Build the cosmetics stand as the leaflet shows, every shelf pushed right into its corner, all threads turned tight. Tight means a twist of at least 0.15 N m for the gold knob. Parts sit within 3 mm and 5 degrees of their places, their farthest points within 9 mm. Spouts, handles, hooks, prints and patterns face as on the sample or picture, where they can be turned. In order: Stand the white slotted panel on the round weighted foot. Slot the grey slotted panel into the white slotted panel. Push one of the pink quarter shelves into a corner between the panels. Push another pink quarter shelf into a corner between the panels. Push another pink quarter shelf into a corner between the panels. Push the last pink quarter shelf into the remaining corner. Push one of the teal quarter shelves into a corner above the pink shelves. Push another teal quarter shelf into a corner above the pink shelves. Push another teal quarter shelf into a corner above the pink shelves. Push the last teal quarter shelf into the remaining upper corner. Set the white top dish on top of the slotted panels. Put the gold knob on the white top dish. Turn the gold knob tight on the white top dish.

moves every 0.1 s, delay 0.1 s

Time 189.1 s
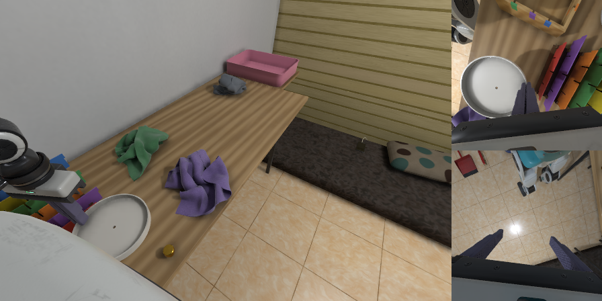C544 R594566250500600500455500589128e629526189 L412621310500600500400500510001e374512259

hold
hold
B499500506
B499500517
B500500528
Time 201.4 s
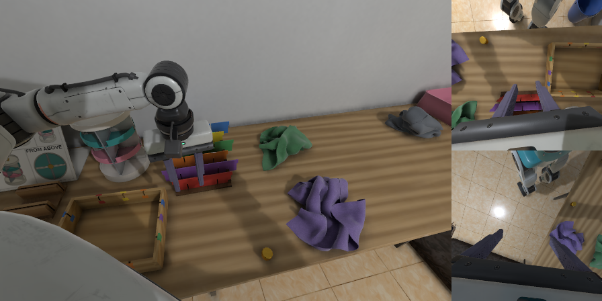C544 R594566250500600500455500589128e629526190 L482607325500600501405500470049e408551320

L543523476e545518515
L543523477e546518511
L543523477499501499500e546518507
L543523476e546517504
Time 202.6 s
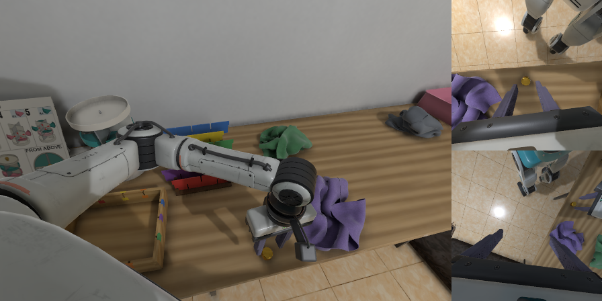C544 R594565250500600500455500589128e629526190 L530632297500600500404500472049e460570324

hold
hold
hold
L500504501
L499509501
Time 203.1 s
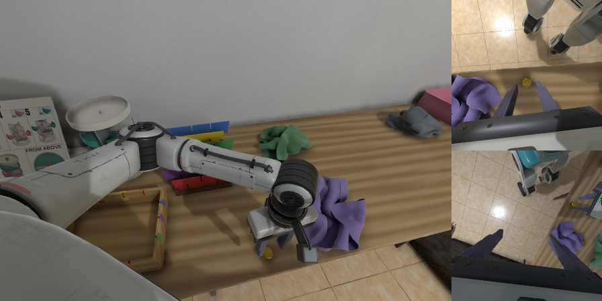C544 R594565250500600500455500589128e629526190 L531633297500600500404500473049e461570324

L499515501500501501500
L500519500
L500519499
L500516500
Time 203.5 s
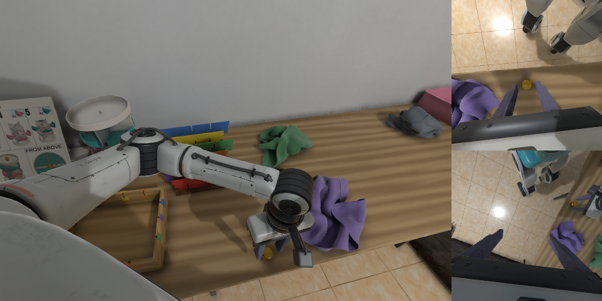C544 R594565250500600500455500589128e629526190 L531640297499600500404499473049e460573323

L500512500
L500509500e499500500
L500506500
hold
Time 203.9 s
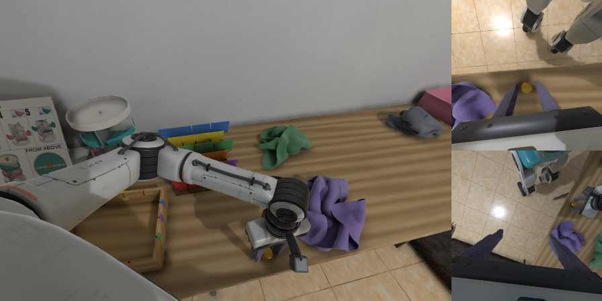C544 R594566250500600500455500589128e629526190 L531645297499600500404499473049e460575322

hold
L500499500500500500460
L500499500501500500460
L500500500501500500460
L500500500500500500500
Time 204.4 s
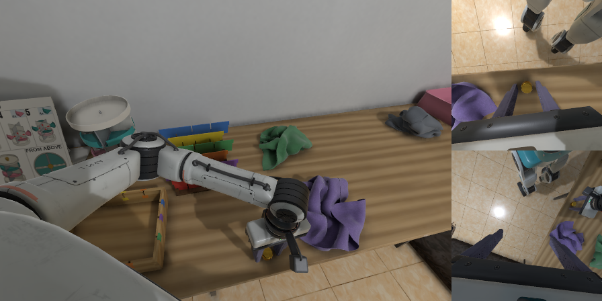C544 R594566250500600500455500589128e629526190 L531645297500600500404500473049e460575322

L500500500499500500468
hold
hold
hold
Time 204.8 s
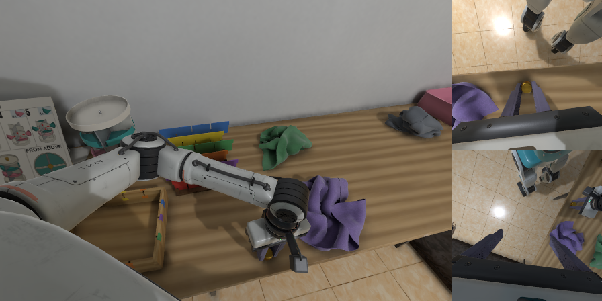C544 R594566250500600500455500589128e629526190 L531645297500600500404500473028e460575322

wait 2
L500495500500498500500
L499488500500497500500
L495478504500494500500
L488471509500491500500
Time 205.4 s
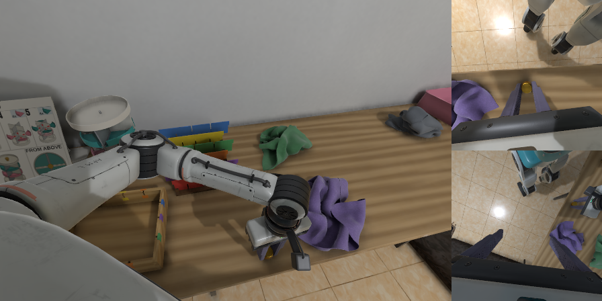C544 R594566250500600500455500589128e629526190 L530641297500600500405500470028e460574322

L477471516500487500500
L467473523500483500500
L462474525500482501500
L462474525500482501500e460482505
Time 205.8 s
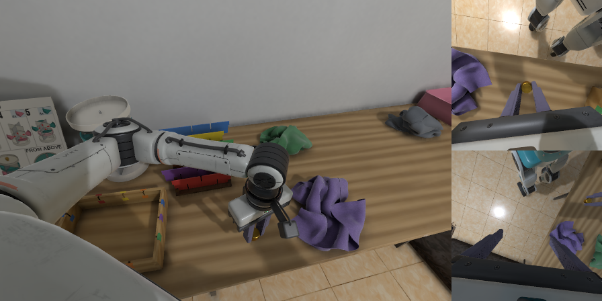C544 R594566250500600500455500589128e629526189 L519629306501600500414501450028e449569326

L462474526500481501500
L462473526500481501500
L462474526500482501500
L463474526500482500500
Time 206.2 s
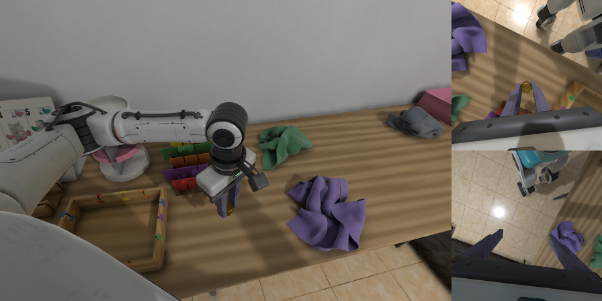C544 R594566250500600500455500589128e629526189 L502617317500600500431500427028e430562327

L463474526500481500500
L462474525500481501500
L462474526500482501500
L462473526500482501500
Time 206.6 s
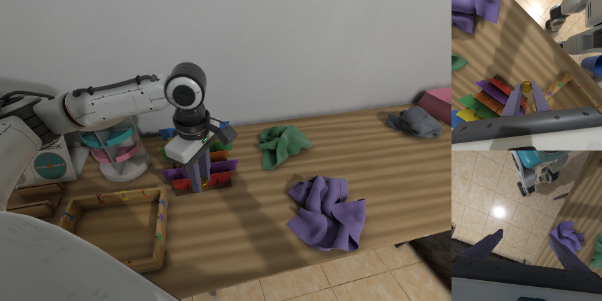C544 R594566250500600500455500589128e629526190 L485605329500600500455500411028e414555323

L462474526500482500500
L462476526500481500500
L461477527500481501500
L460478527500482501500e482486487
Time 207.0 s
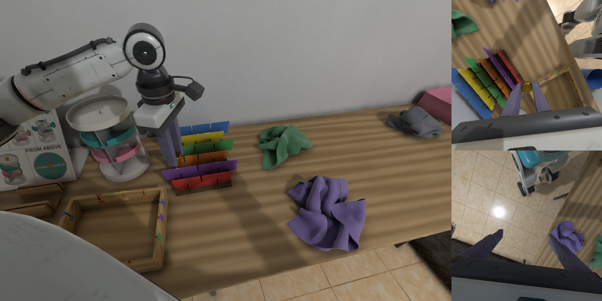C544 R594566250500600500455500589128e629526190 L468594340501600500483500402028e401548316

L460479527501482501500
L459480526501482501500
L459481527501482500500
L458482527500481500500
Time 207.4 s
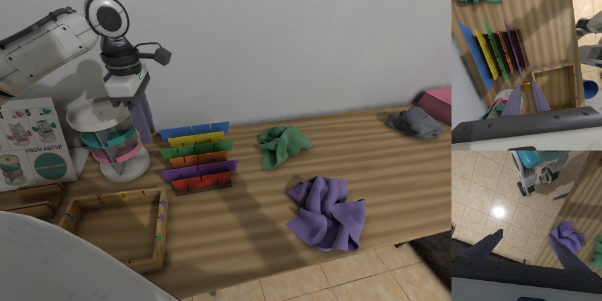C544 R594566250500600500455500589128e629526189 L450585352500600500511500401028e394544311

L458483527500481501500
L458484528501482501500
L458486528501482501500
Re500500499 L457489528501481501500e501491501
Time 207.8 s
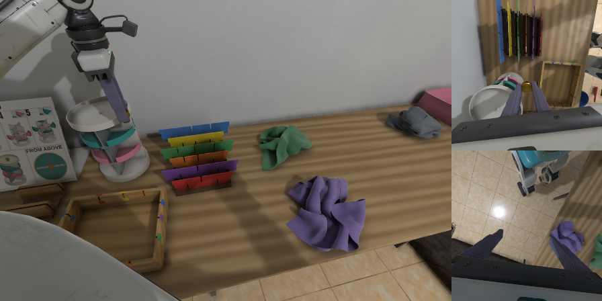C544 R594566250500600500455500589128e629526189 L431577365501600500539499408028e392542309

L456495528501482501500e502490501
L456499528501482501500
L462505525501484501500
L469508521501488501500
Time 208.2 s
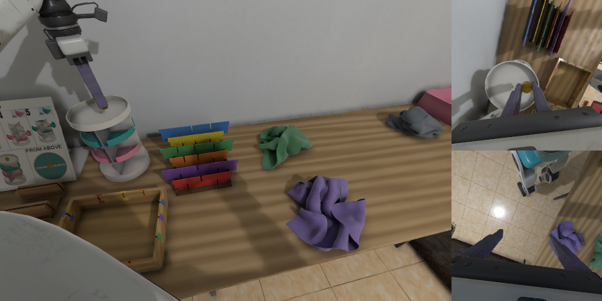C544 R594566250500600500455500589128e629526189 L412575377501600500563499422028e393538310

L478507515501492502500
L487505509501495502500
L495503505500498501500
hold
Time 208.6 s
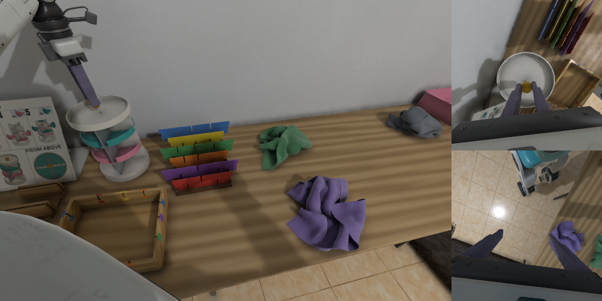C544 R594566250500600500455500589128e629526189 L404578382500600500571500430028e396538312

hold
hold
hold
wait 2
L500503500
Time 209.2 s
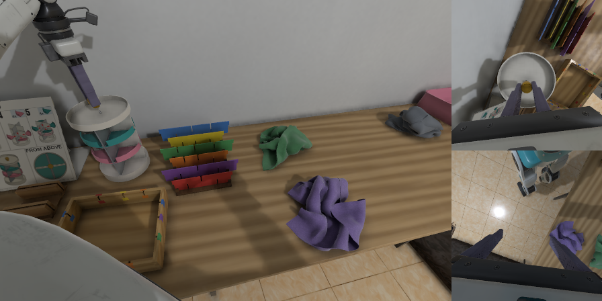C544 R594566250500600500455500589128e629526189 L404578382500600500571500430028e396538313

L501506500
L501507501
L500506501
L500504500
